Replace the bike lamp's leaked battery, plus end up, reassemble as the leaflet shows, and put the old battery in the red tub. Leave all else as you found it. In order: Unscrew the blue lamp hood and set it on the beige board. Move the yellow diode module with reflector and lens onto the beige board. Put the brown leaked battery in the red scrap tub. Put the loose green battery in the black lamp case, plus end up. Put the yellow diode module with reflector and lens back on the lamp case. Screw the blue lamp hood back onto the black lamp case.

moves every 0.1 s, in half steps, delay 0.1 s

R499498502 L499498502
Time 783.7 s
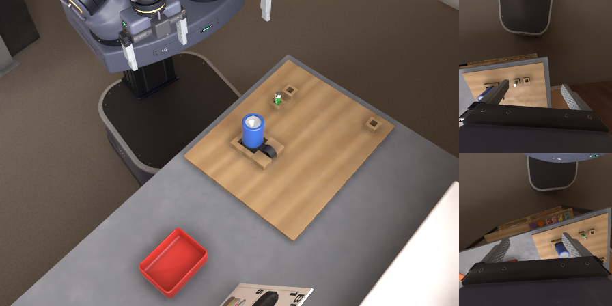C557 R459707448500600500582500557110e395639491 L530714489500600500582500558110e521639565

B505498503
B517492511
B530486520
B538482525
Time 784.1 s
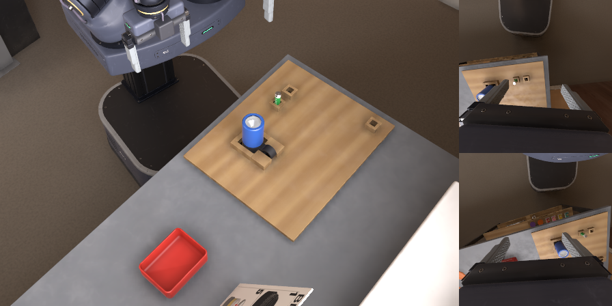C557 R464707442500600500580500560110e398639483 L533714485500600500580500560110e522639560

B537483524
B527488517
hold
hold
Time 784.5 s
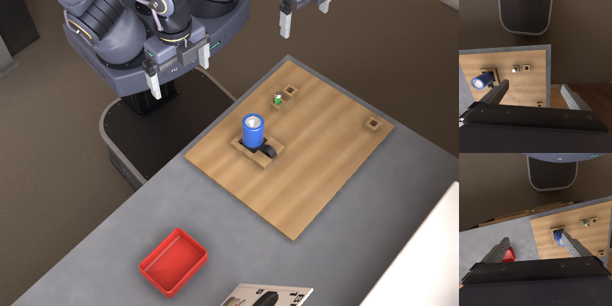C557 R472707429500600501577500564110e404639469 L539714476500600501577500564110e524639552

hold
hold
hold
hold
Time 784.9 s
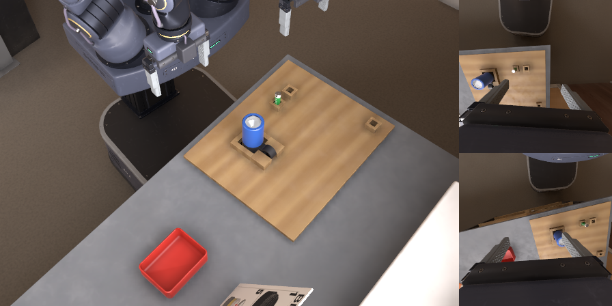C557 R472707431500600500577500564110e404639469 L539714477500600500577500564110e524639552

hold
R493508486500482500460 L494502492500522500462
R487518469500460500460 L487506481500546500500
R476532444500434500460 L478512467500576500500
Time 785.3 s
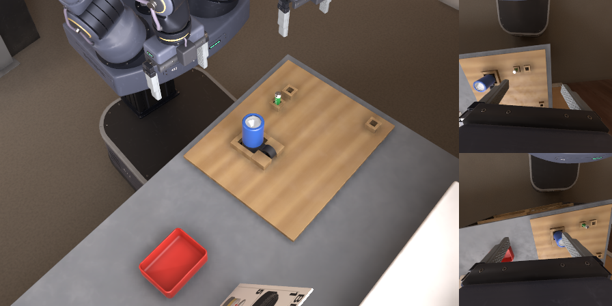C557 R471709428500600500568500573109e405639468 L537715475500600500586500551100e524639551

R469540428500412500500 L472516459500598500500
R465548417500400500464 L469518453500612500500
R465548414498396499500 L470518452498616499500
R463548415498396499500 L469516453497616500500
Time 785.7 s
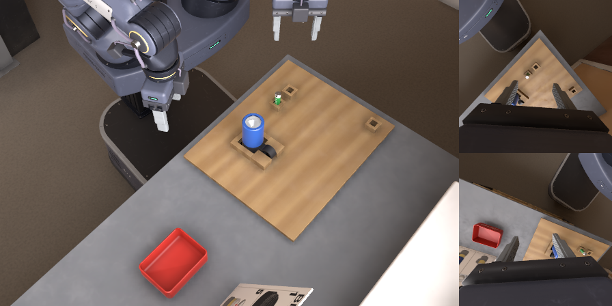C557 R464718411500600501508499600070e407641462 L532719466500600500598500478072e527642542

R463548415498394499500 L469518453500616500500
R468544422498402499500 L469518453500614500500
R474538432498414499500 L470518452500614500500
R480528452497436500500 L470516455500614500500
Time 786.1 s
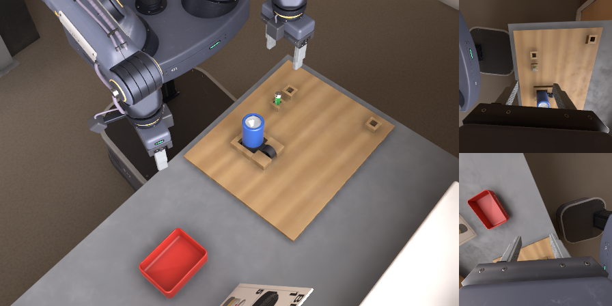C557 R457728395500600501442500582059e409646452 L525722455500600501550500413072e531647532

R484518466499456502500 L469518453500618500500
R493508484499478502500 L469518453499618502500
R498500496498492499500 L471516453499614502500
R500498503 L471516453497614500500
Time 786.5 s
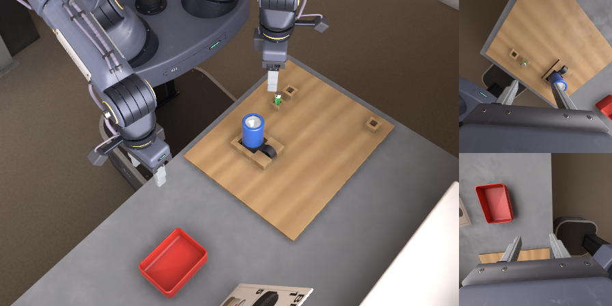C557 R455731390500600500426500568059e410648449 L519726445500600501469501405072e534654521

L469518453497616500500
L469518453500616500500
L469518453500614500500
L472516459499602502500
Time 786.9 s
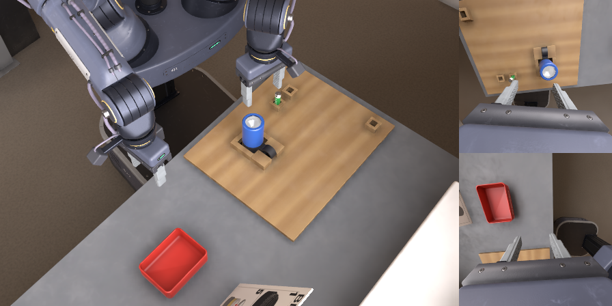C557 R455731390500600500426500568059e409648449 L512730435500600501409500458072e534663509

L477516465497590500500
L485522477498562499500
L490528487498536499500
L495518496499514502500
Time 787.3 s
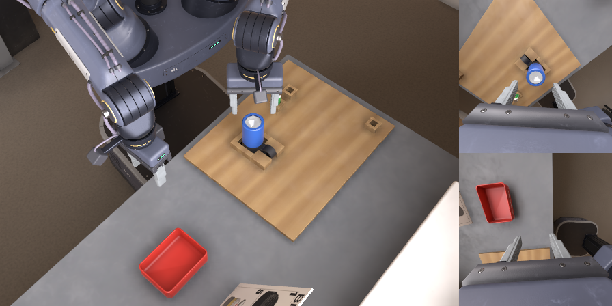C557 R455731390500600500426500568059e409648449 L509734429500600501400500503072e534668504

L499506502
L500500503500500500500
hold
L500498503
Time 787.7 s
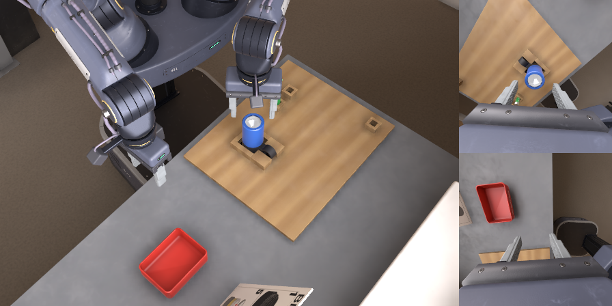C557 R455731390500600500426500568059e409648449 L509736429500600500400500507072e534669503

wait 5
R501496506 L501498506
hold
hold
hold
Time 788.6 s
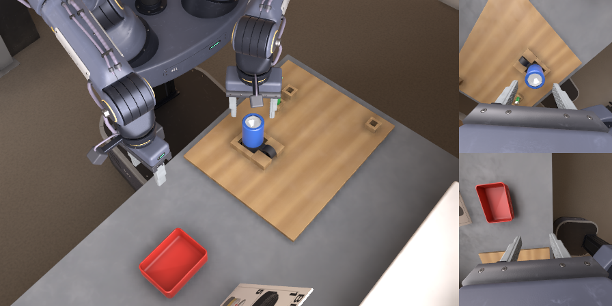C557 R455730390500600500426500568059e409648449 L509736429500600500400500507072e534669503

L500514503
L502532504
L503548505
L503552503
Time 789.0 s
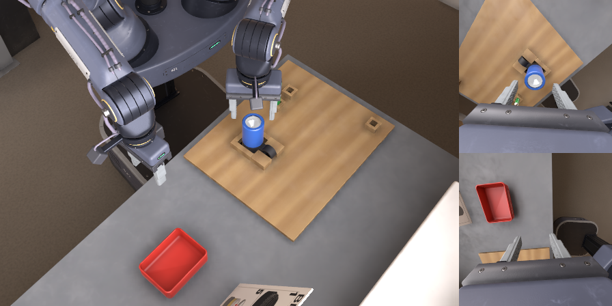C557 R455730390500600500426500568059e409648449 L509740429500600500400500507072e535671502

L500546503
L500532503
L500514503
hold
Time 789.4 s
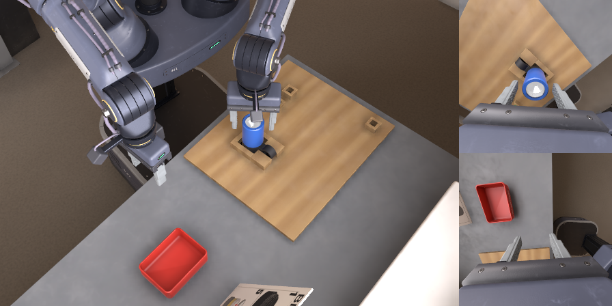C557 R455730390500600500426500568059e409648449 L509749430500600500400500507072e536673501

hold
L500498503500500500468
hold
hold
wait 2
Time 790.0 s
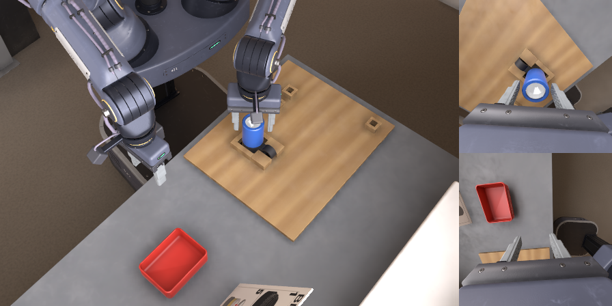C557 R455730390500600500426500568059e409648449 L509749430500600501400500507051e536673501

hold
hold
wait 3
L499498502498456499500
L499498502498412499500e492492501
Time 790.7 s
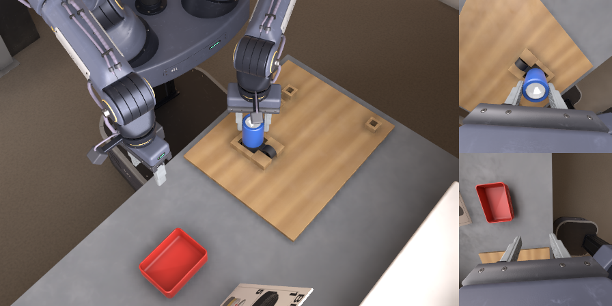C557 R455730390500600500426500568059e409648449 L509749429500600500400500497049e535673501

L500498503500388500500
L503498503500388500500
L503498503500386500500
L500498503498388499500
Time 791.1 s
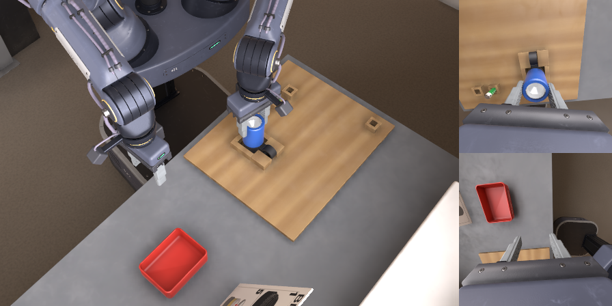C557 R455730390500600500426500568059e409648449 L509749429500600500432500426049e532670501

L500498503498386499500
L500498503501388498500
L502498504501388498500
L502498504501386498500
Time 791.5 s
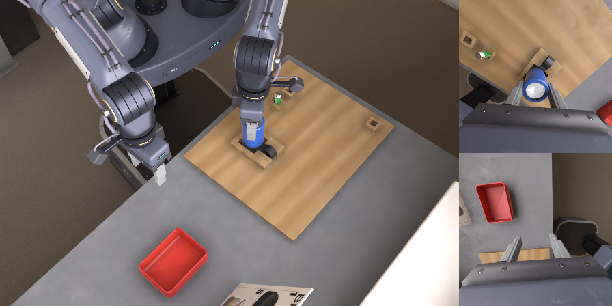C557 R455730390500600500427500568059e409648449 L509749429500600500507500400049e527666502

L503498505501386498500
L502498507503388500500
L502498507503388500500
L501498506503390500500
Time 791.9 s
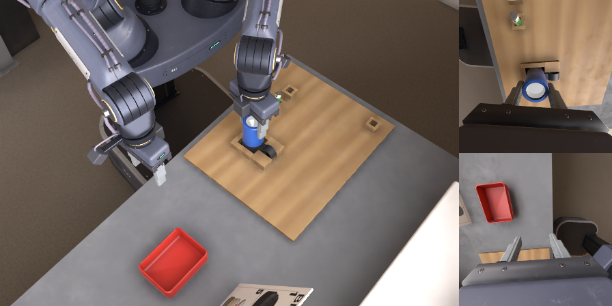C557 R455730390500600500426500568059e409648449 L509749429500600499577500437049e522662502

L501500506503390500500
L501500506501388498500
L499498507501388498500
L501500506502388501500
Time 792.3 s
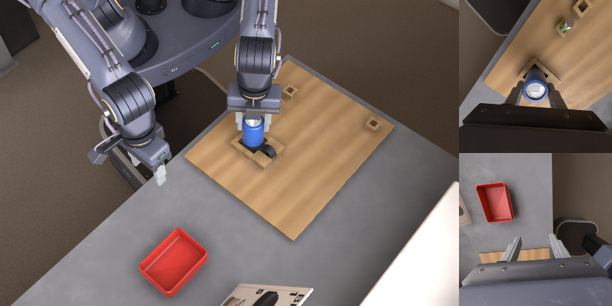C557 R455730390500600500426500568059e409648449 L509749429500600499599500510049e515660502

L501500506502386501500
L499500504503388500500
L499500504503390500500
L499498504500388500500
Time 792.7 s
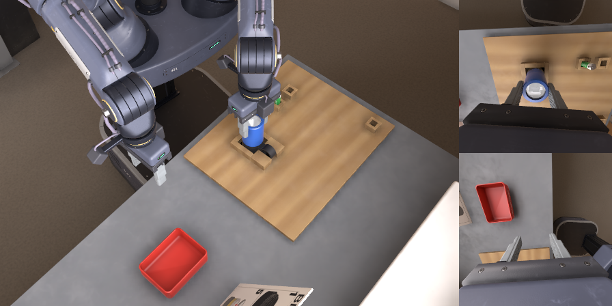C557 R455730390500600500426500568059e409648449 L509749429500600500561500579049e509658501

L498498506500386500500
L499498504500388500500
L499498504502388501500
L497498503502388501500
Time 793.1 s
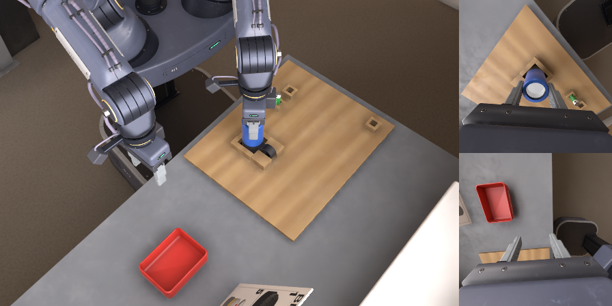C557 R455730390500600500426500568059e409648449 L509749429500600500485500599049e502657501

L497498503500388500500
L497498503500388500500
L497498503500388500500
L499498502500388500500
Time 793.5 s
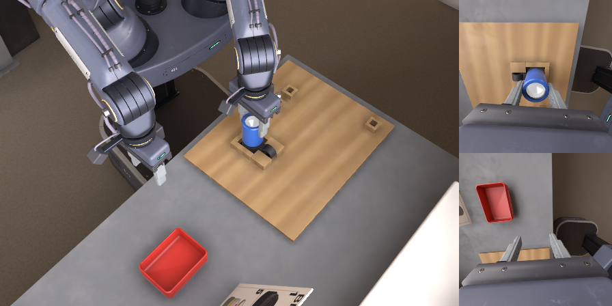C557 R455730390500600500426500568059e409648449 L509749429500600500418500558049e494658500

L499498502500388500500
L500498503500396500514
L502498504500432500511
hold
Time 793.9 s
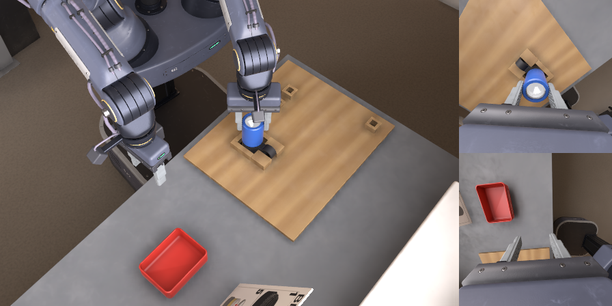C557 R455730390500600500427500568059e409648449 L509748429500600500400500493049e488659499

hold
hold
hold
L499500502500508500500
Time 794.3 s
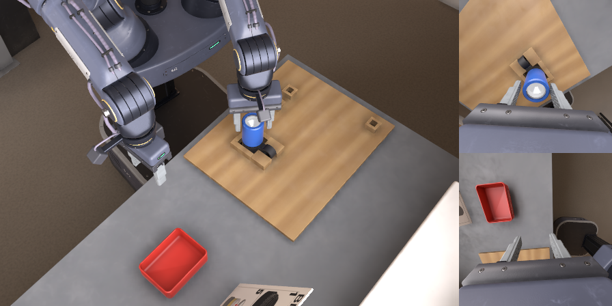C557 R455730390500600500426500568059e409648449 L509748430500600500400500491060e488659499

L499500502500544500500
L500498503500584500500
L503498503500606500500
L500498503500610500500
